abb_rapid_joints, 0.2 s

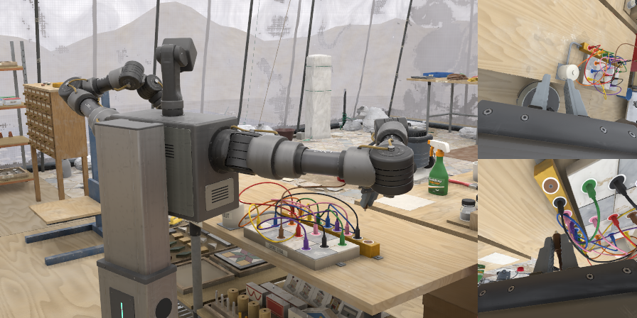R joints 70 84 -58 118 -72 17 67, 438 -422 161, 29 46 -84, -87 49 -3, 13. L joints 147 74 -106 141 -64 26 -18, 387 292 322, 37 -47 -80, -26 -88 39, 24. Torso joints 733. Base. Camera -1069 -1179 659, 75 63 -21, 64 -77 -2
T_ROB_R: MoveAbsJ [70.5,84.0,-57.8,117.5,-71.6,17.0,67.2], vmax, fine, tool0;
T_ROB_R: g_MoveTo 12.7;
T_ROB_L: MoveAbsJ [146.8,73.7,-106.1,140.8,-64.3,26.1,-17.9], vmax, fine, tool0;
T_ROB_L: g_MoveTo 24.0;
Set_torso [732.8];
Set_base [0.0,0.0,0.0];

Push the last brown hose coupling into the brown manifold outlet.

T_ROB_R: MoveAbsJ [62.9,87.2,-62.2,115.9,-62.9,14.6,62.7], vmax, fine, tool0;
T_ROB_R: g_MoveTo 0.2;
T_ROB_L: MoveAbsJ [146.7,73.6,-106.2,140.7,-64.3,26.0,-18.1], vmax, fine, tool0;
